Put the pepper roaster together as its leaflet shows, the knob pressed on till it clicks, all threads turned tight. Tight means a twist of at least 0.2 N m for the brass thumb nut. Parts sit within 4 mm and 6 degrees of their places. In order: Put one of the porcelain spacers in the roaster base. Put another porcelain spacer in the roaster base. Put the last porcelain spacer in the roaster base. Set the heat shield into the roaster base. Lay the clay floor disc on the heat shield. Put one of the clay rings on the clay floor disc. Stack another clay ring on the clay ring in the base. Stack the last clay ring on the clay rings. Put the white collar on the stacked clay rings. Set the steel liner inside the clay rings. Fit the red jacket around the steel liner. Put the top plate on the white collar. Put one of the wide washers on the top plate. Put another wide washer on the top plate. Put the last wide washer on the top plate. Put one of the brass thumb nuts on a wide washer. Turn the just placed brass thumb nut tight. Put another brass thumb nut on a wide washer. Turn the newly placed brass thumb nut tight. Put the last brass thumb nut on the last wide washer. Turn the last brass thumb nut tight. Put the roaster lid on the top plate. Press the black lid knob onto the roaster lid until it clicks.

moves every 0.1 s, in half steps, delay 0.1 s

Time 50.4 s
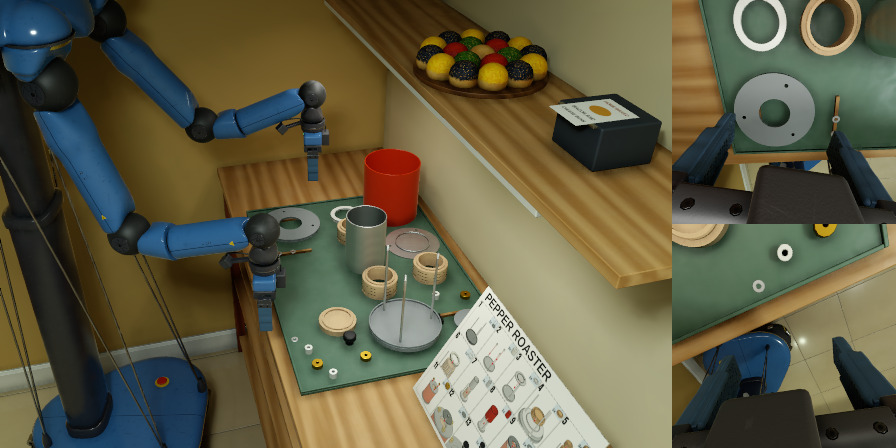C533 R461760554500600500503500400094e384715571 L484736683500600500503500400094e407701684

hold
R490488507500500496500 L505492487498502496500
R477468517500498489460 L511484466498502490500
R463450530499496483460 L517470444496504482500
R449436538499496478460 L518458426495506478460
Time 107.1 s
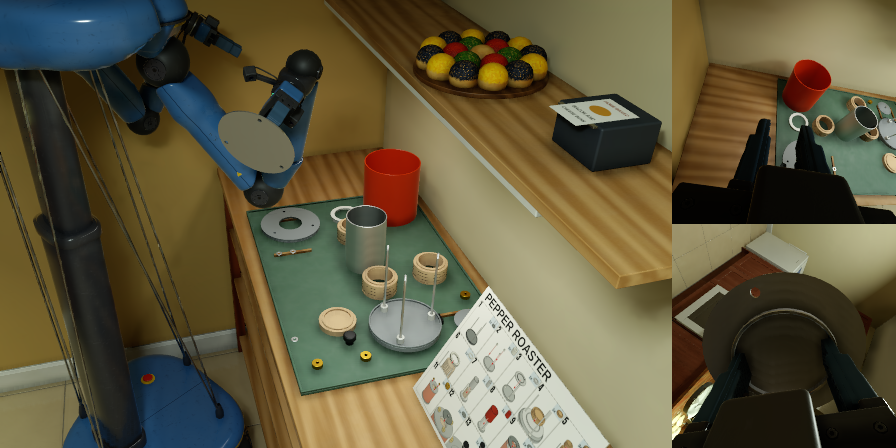C533 R464648548466532411549426455073e457703603 L430666732584555506515487402028e359708710

R583578480503486483500
R580578484507486482500
R581578490510488483500
R583578494514490483500
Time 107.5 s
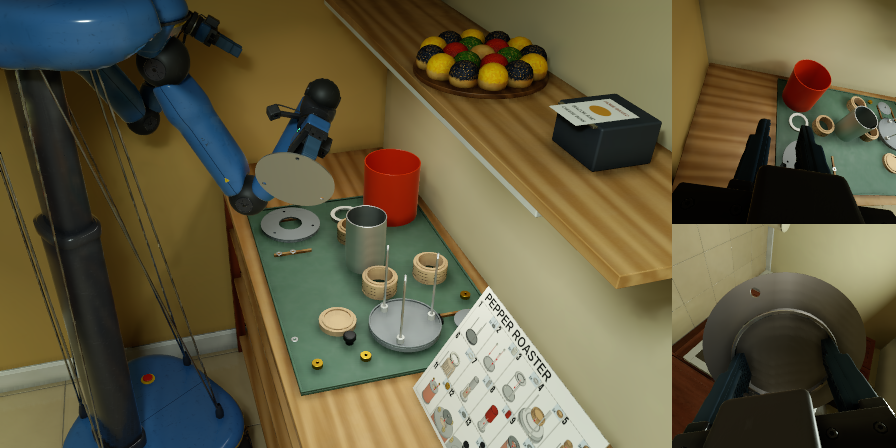C533 R482666544480538409543421458073e448709603 L430666732584555506515487402028e359708710

R584578498518490481500 L500500500
R584578502520492480500
R584578506522494481500
R585576510526496484500
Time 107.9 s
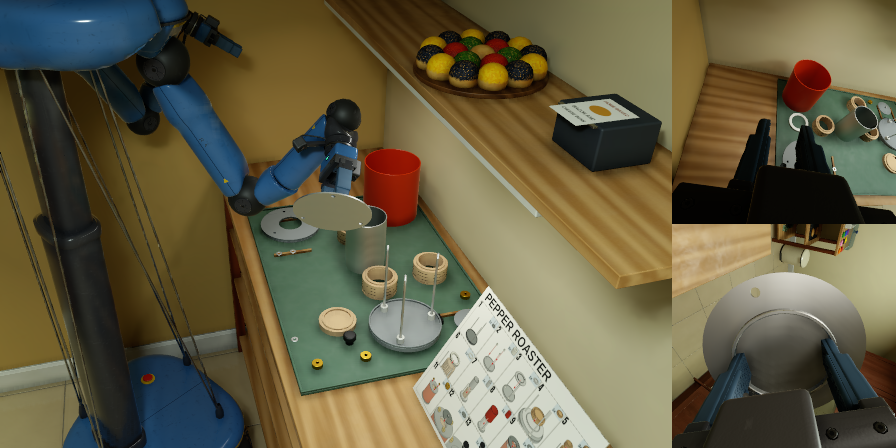C533 R501684544492552415535421449073e447709603 L430666732584555506515487402028e359708710

R586574516530498484500
R586572521532498484500
R583568524535500485500
R577562529536502486500
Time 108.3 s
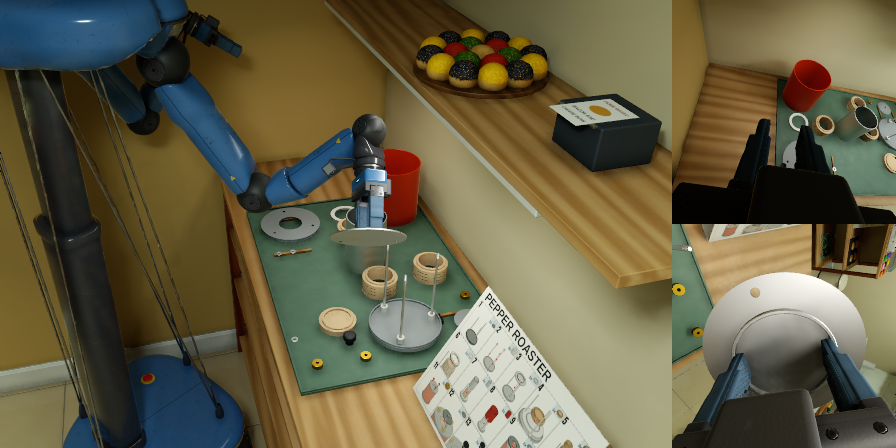C533 R519702548500570429527431432073e453706601 L430666732584555506515487402028e359708710

R572552534536504488500
R568546535537504490500
R560538537538504492500
R554532537539504494500
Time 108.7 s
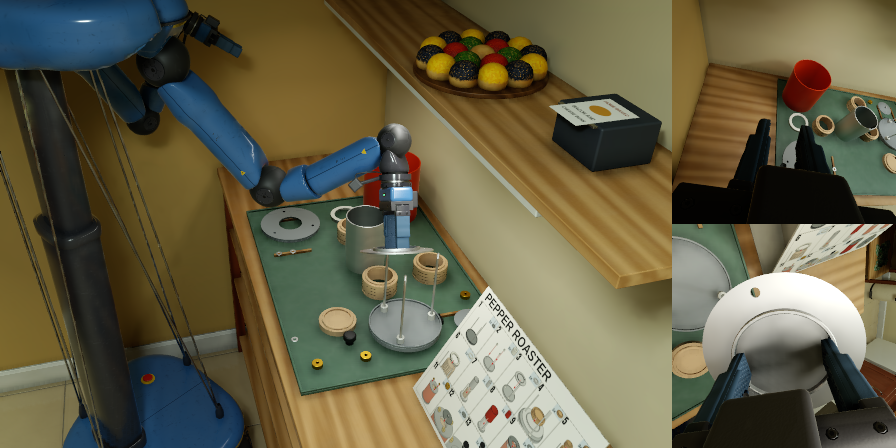C533 R535714556504587451520451415073e461700598 L430666732584555506515487402028e359708710

R548526540538506496500
R540522541537506499500
R526520543538506501500
R512520543536508502500
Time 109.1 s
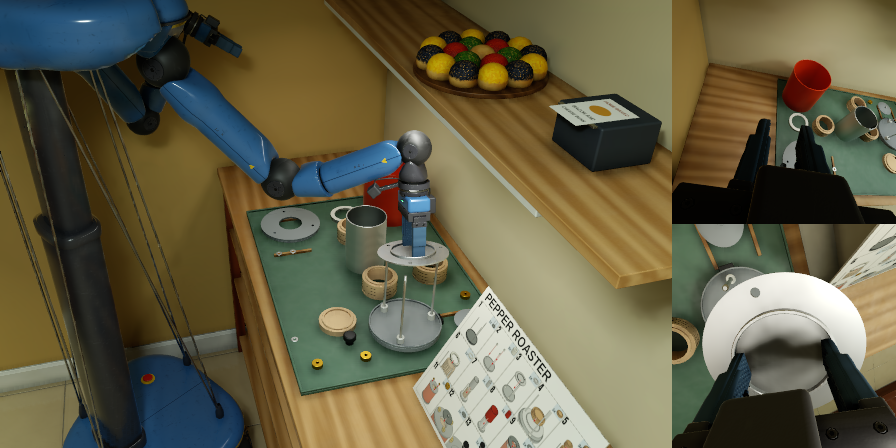C533 R544722565504597478515477404073e468693595 L430666732584555506515487402028e359708710

R495524533532508503500
R485524524527506506500
R486514513515502504500
hold
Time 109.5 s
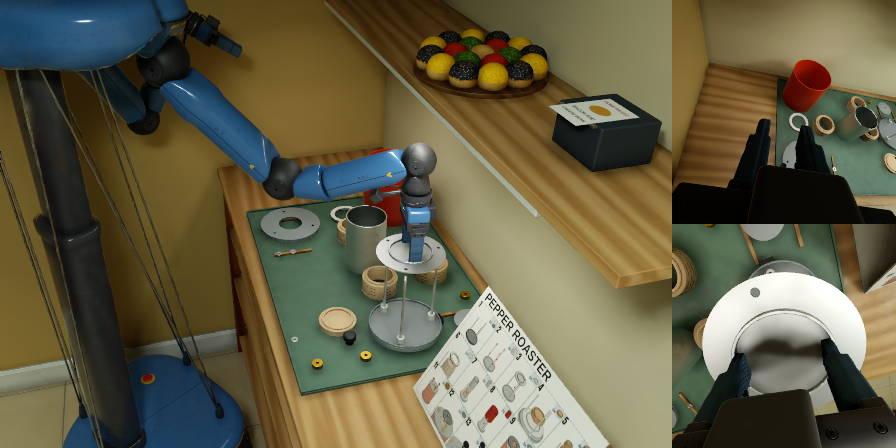C533 R543727572500600500510500400073e469691592 L430666732584555506515487402028e359708710

hold
hold
R501500497
R502502495
R504504494
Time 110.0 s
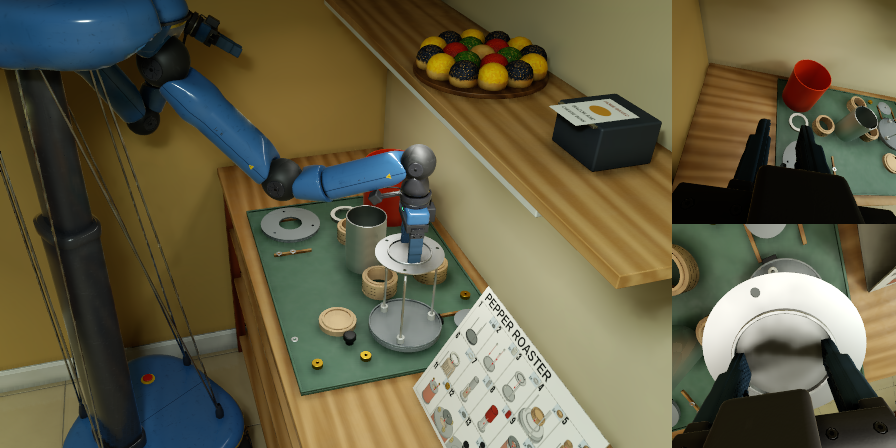C533 R543728572500600500510500401073e469691592 L430666732584555506515487402028e359708710

R502506495
R501506497
R500508500
R500506500
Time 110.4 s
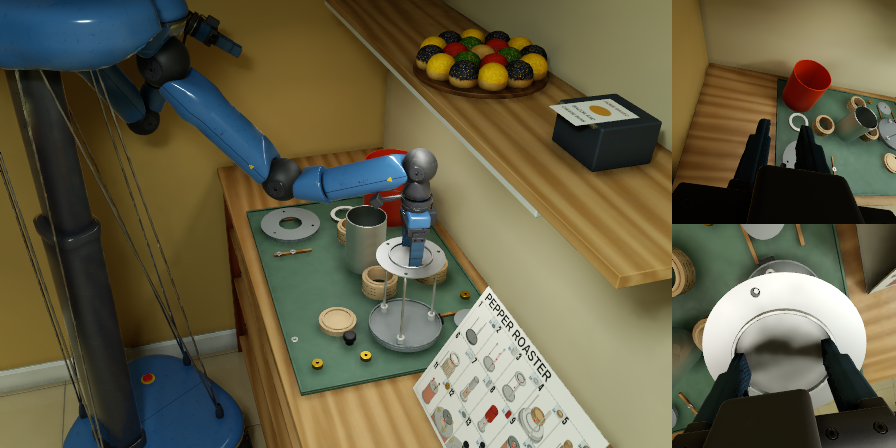C533 R544729571500600500510500401073e469691591 L430666732584555506515487402028e359708710

R498504501
R498502501
hold
hold
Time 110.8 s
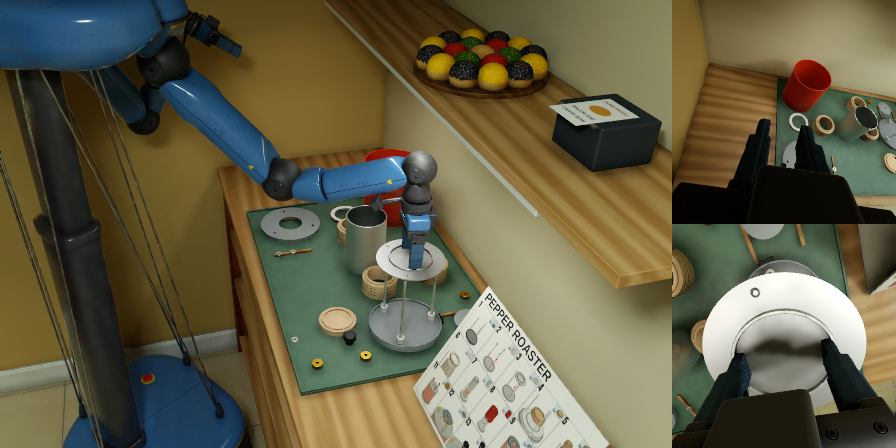C533 R544731571500600500510500401073e469691592 L430666732584555506515487402028e359708710

hold
R500518500
R500540500
R498560501
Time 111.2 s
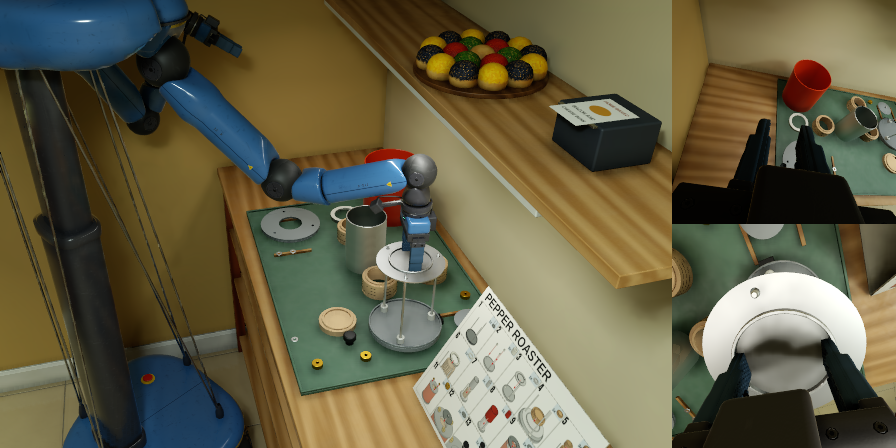C533 R544734571500600500510500401073e469692592 L430666732584555506515487402028e359708710

R498570501
R498580501
R500580500
R500582500
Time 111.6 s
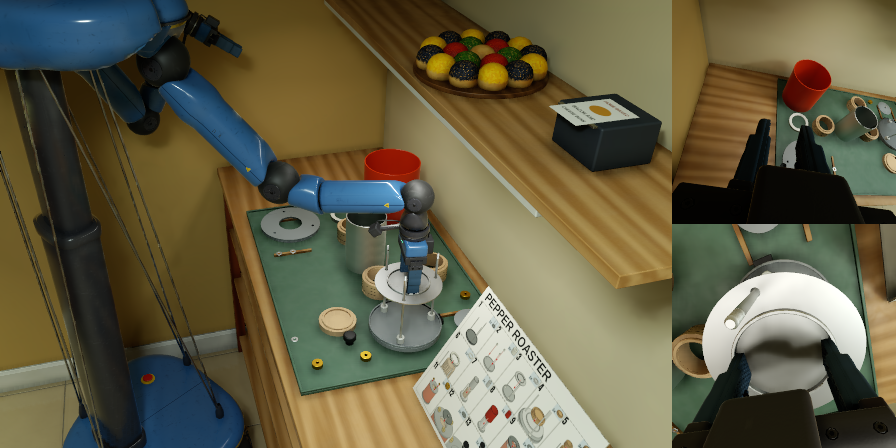C533 R544751571499600500510500401073e467693592 L430666732584555506515487402028e359708710

R500580500
R498574501
R500566500
R500552500
